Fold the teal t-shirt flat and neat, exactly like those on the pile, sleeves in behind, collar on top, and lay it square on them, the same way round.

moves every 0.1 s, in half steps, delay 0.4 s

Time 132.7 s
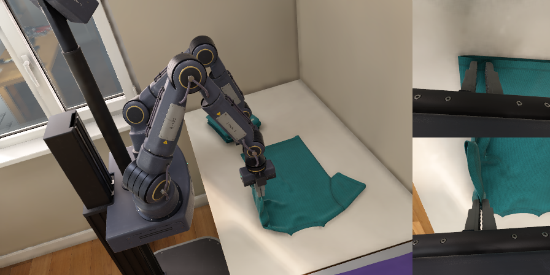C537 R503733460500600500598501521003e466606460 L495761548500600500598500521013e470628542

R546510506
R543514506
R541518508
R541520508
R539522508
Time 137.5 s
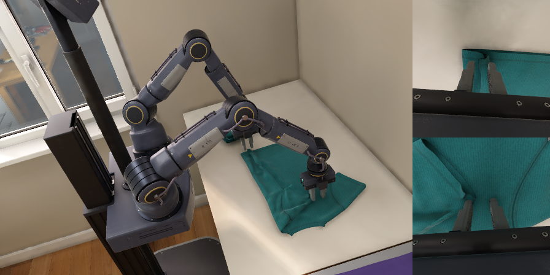C537 R553759470499600500598501522028e494648466 L496751548500600500598500521021e465620541

R514476499 L520484505
R514476499 L524486506500500500503
R508474500 L529488507
R507472501499500499503 L530490508
R506470500 L530492508
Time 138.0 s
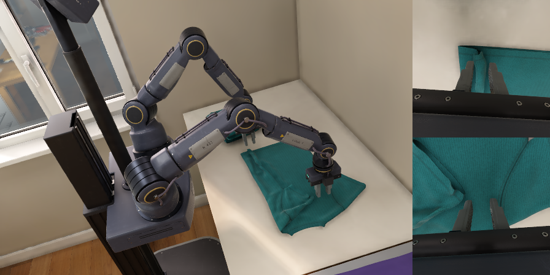C537 R558754470500600500598500521028e495649465 L499746549500600500598500521024e463618541

R504470498 L532492510500500500503
R501470499 L533494508
R500470500501500499503 L532496507
R499482499 L517498505
L504498501
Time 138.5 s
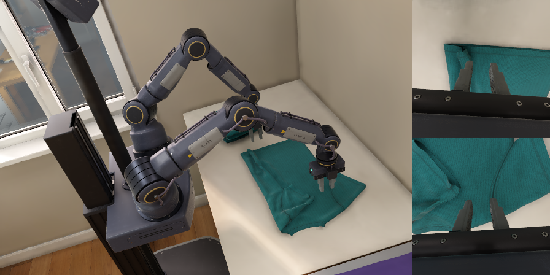C537 R560747470500600499598500521028e494646464 L508744551500600500598500521030e465620542

hold
hold
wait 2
B504500500
B515500500
B529500500
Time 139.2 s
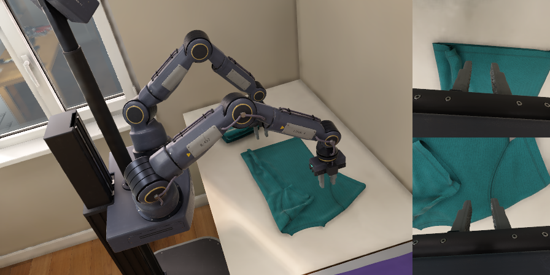C537 R561744470501600500598499521031e493643464 L512744552500600500598500521030e466622542

B542500501
B549500501
L500500500 B548500500
B543500500
R493494499500500500500 B532500500
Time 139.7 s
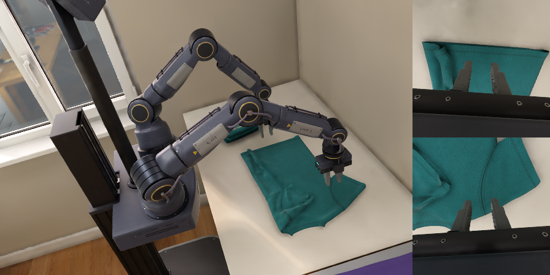C537 R571744473501600500598499522031e504644466 L523744555500600500598500521030e477622544

B517500500
hold
hold
hold
R503502500
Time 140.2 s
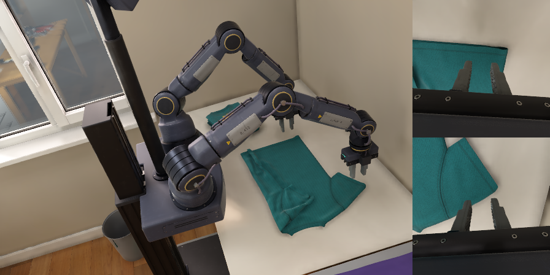C537 R590744477500600500598500522031e522643470 L542744559499600500598501521030e495622548

R503502500
hold
hold
hold
hold
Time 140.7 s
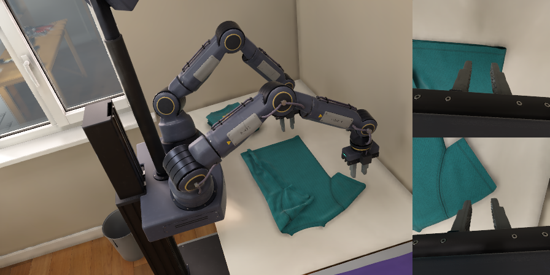C537 R590744477500600500598500522031e523644470 L542744559500600500598500521030e496622548

R501504499500492500500 L504504501
R503508497500486500500 L510508501
R505512497500480500500 L516512501
R507514495500478500497 L517514502500500500497
R507516495500478500500 L517514502
R505514497500478500500 L517514502
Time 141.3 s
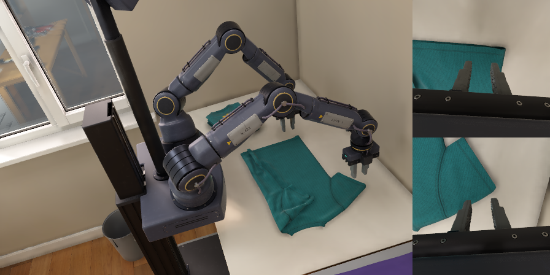C537 R590745477500600500596500526031e523645470 L543745559500600500598500521030e496623548

R505512497500478500500 L517512502
R505512497500478500500 L517514502
R505514497500480500500 L517512502
R505512497501484499500 L514510502
R503506497501490499500 L507506501
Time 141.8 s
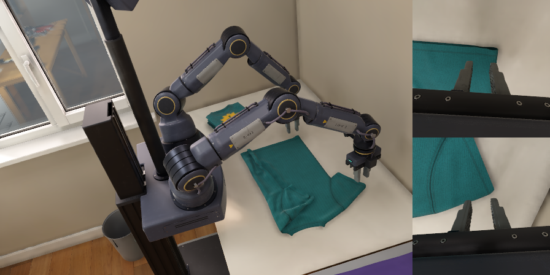C537 R593749476500600500589500545028e525649468 L548749560499600500598501521027e500629549

hold
hold
L497498500
hold
hold
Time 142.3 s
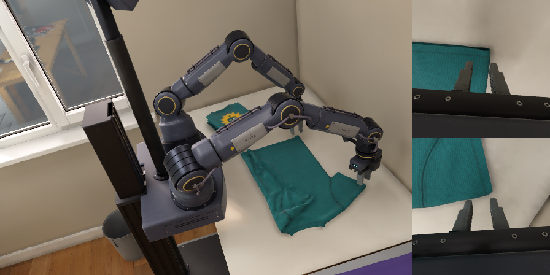C537 R594751475500600500583500556028e527652466 L551751560499600500598501521027e502632549

R496504502500498500500 L499504501
R496510504500496500500 L497510503500500500497
R496514504500494500500 L497516503
R497516503500494500500 L500516503
R497516503500494500500 L500516503
R497518503500494500500 L499516504
R496518502500494500500 L497518503
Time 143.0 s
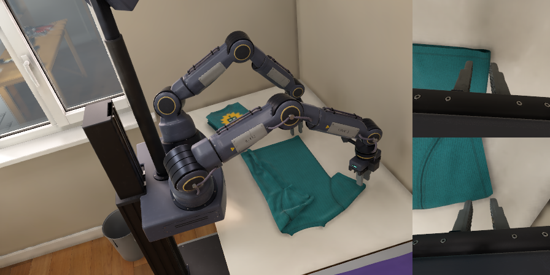C537 R594753476500600500581500558028e527654467 L551753560499600500598501521027e503634549

R497518500 L497518500
R497516500500496500500 L499518499
R497516500 L499516499
R497516500 L497516500
R497512500 L500512500
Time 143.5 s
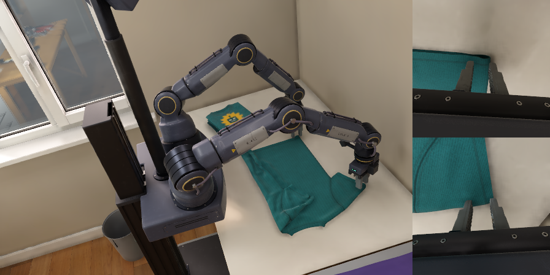C537 R594758477500600500579500562028e528658467 L551758561499600500598501521024e504637550

R497506500501500499497 L500506500500500497497
hold
L497504500500500500500
R499502499500500500496 L497504500500500500509
R499502499500500500508
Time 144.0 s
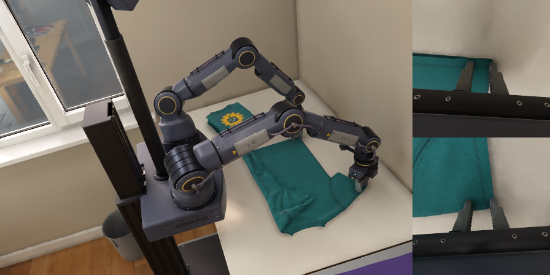C537 R594762477500600500578500563028e528660466 L551762561500600500598500521024e505640550

hold
hold
hold
hold
hold
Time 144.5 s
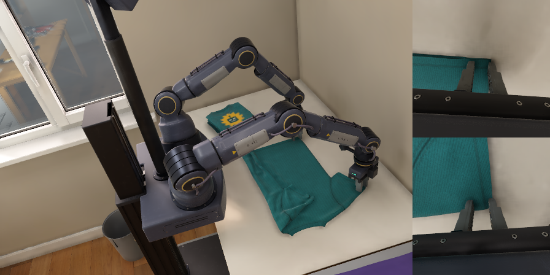C537 R594762477500600501578500563024e528660466 L551762561500600500598500521023e505640550

hold
R497502500499500499496 L497502500500500500496
hold
hold
hold
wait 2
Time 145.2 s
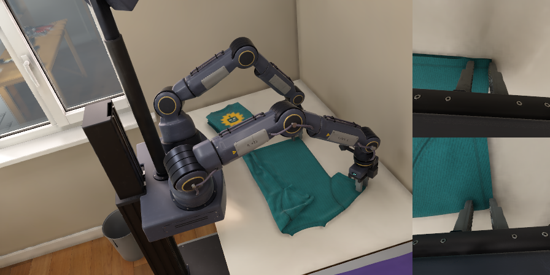C537 R594762477501600500578500563026e528660467 L551762561500600500598500521023e505640550

R496502499500500500496 L497502500500500500496
hold
R497502500500500500497
hold
R497502500500500500497 L499502499500500500496
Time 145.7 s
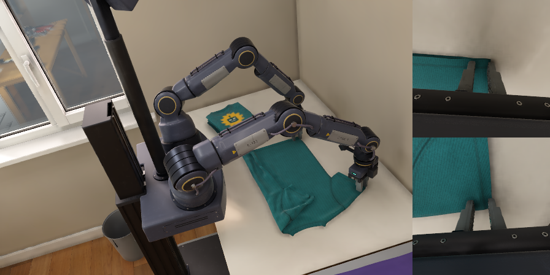C537 R594762477501600500578499563018e528660467 L551762561500600500598500521016e505640550

hold
hold
hold
R496502499500500500497 L497504500500500500497
R496502499500500500497 L497504500500500500505
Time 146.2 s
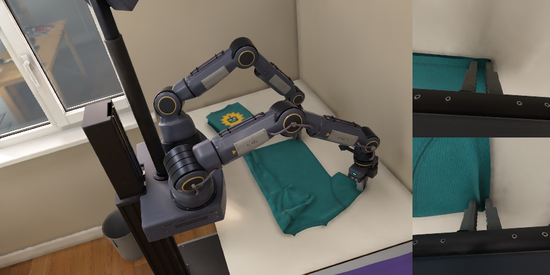C537 R594762477501600500578499563013e528660467 L551762561500600500598500521012e505640550

R499502499500500500497
hold
L497502500500500500505
hold
L497504500500500500490
R497502500500500500496 L497504500500500500503
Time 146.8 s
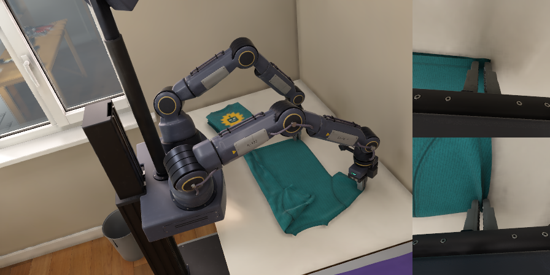C537 R594762477501600500578499563005e528660467 L551762561500600500598500520008e505640550

hold
hold
hold
L496502499500498500495
hold
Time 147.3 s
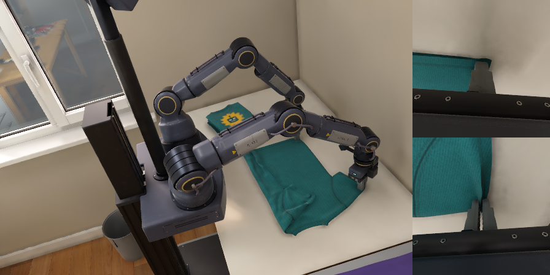C537 R594762477501600500578499563004e528660467 L551762561500600500598500520000e505640550

L499504499500500500500
hold
hold
hold
hold
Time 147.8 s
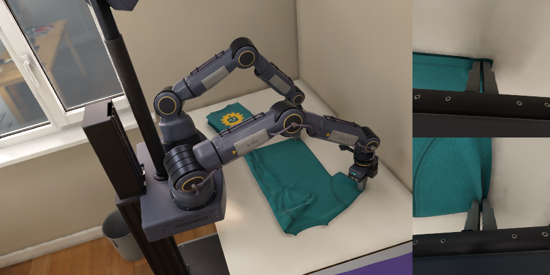C537 R594762477501600500578500563004e528660467 L551762561500600500598500521000e505640550

hold
R493488499500502500500 L496498499
R489476498500504500500 L493492499
R487464496500506500500 L491486498
R486462495499508501500 L491482498
R486458495500508500500 L491482498
R486460498500508500500 L491482498
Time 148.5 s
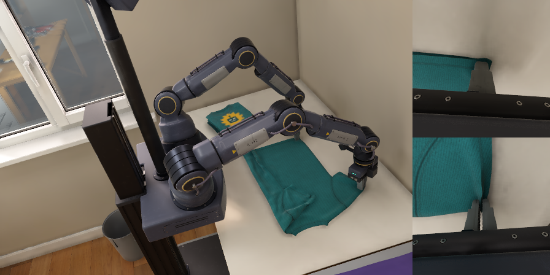C537 R593760477501600500578499562004e528657467 L551761561499600500598501521000e505639550

R486460498500508500500 L491482498
R487462496499506501500 L493482499
R487462496500506500500 L493484499
R489470498500506500500 L493486499
R493480499
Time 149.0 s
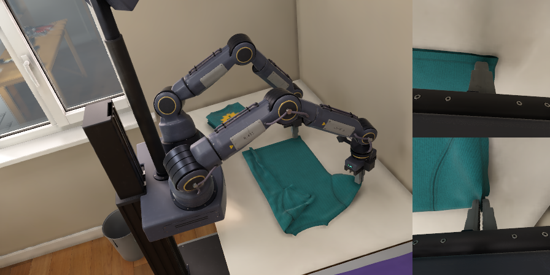C537 R590750476501600500583500556004e525647467 L549757561500600500598500521000e503635550

R496492499
hold
hold
L497498500
hold
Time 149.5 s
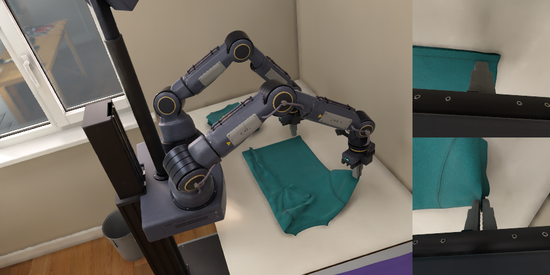C537 R588743476501600500585500553004e523641468 L548754561500600500598500521000e502633549

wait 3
L503502500500500500510
L506506503500500500516
L507510504
L507510504501500499526
L506510503
L504512501500500500506
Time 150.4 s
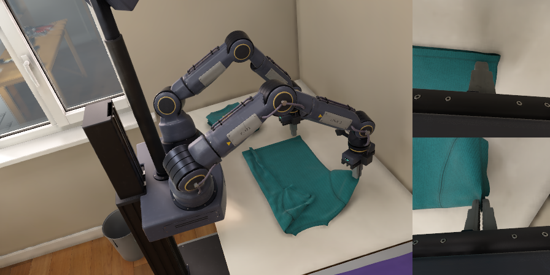C537 R588744476500600500585500553004e523641468 L549755561500600500598500521000e503634550

L501512501
L500512500
L499512499
L499514499
L499512499
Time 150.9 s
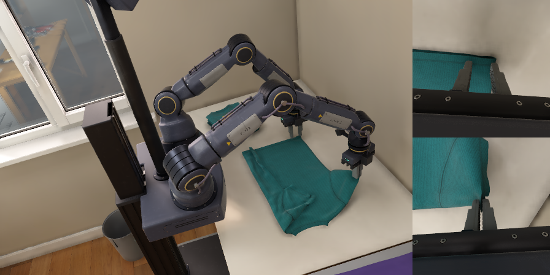C537 R588744476500600500585500553004e523641468 L551758562500600500598500521029e504637550

L497510500
L497506500
hold
hold
L499504499500500500496
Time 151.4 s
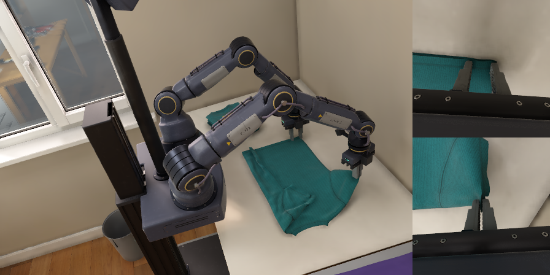C537 R588744476500600500585500553004e523641468 L551762562500600500598500521029e505640550

hold
hold
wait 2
L497504500
L497504500500500500495
hold
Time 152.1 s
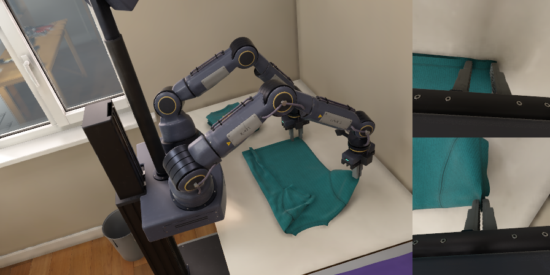C537 R588744476500600500585500553004e523641468 L551762562500600500598500521025e505640550

hold
hold
L497504500499500499496
hold
L497504500500500500497
hold
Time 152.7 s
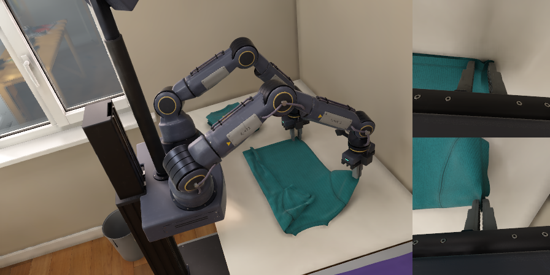C537 R588744476500600500585500553004e523641468 L551762562499600500598501521021e505640550

L497504500501500499497
hold
L497504500500500500500
hold
L497504500500500500497
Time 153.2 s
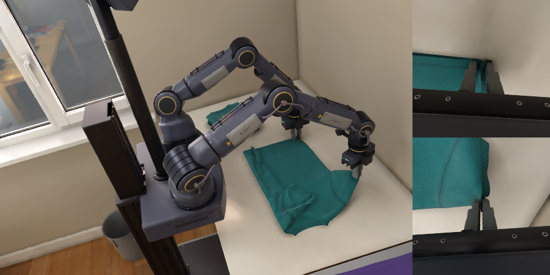C537 R588744476500600500585500553004e523641468 L551762562500600500598500521012e505640550

hold
hold
hold
L497504500500500500497
hold
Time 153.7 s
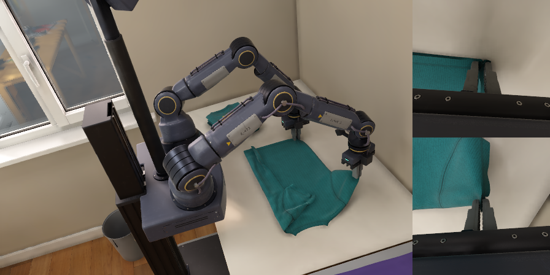C537 R588744476500600500585500553004e523641468 L551762562500600500598500521009e505640550

L497504500500500500504
hold
L497504500500500500495
hold
hold
hold
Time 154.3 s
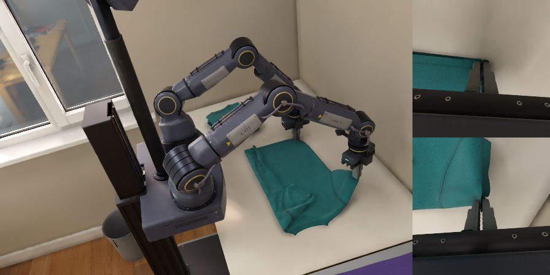C537 R588744476500600500585500553004e523641468 L551762562500600500598500521004e505640550

hold
hold
hold
hold
hold
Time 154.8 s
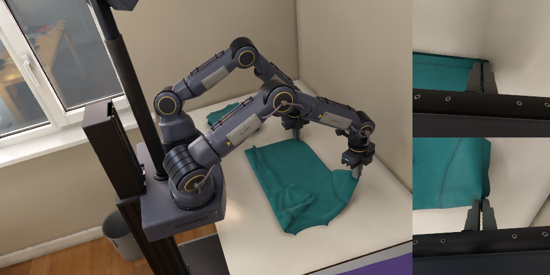C537 R588744476500600500585500553004e523641468 L551762562500600500598500521002e505640550

hold
R491490498500504500500 L496494499
R486482498500508500500 L493486499
R480476498500510500500 L491478498
R477476496500512500500 L490474499
R476478494500512500500 L491476498
R476478494500512500500 L489480498
R474480496500512500500 L489482498
R474480496500514500500 L487482496
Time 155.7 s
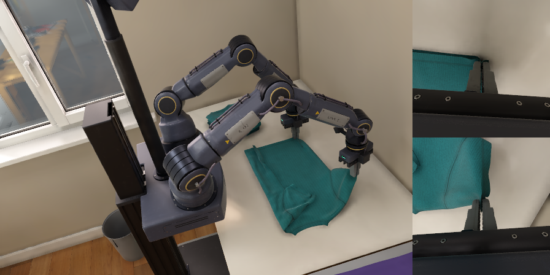C537 R584740475500600500588500547004e520635468 L550758561500600500598500521002e504636550

R474482496500512503500 L486484498
R474482496500512503500 L486486498
R474486496500512500500 L484490497
R476486497500510500500 L487490496
R484492497 L491494498
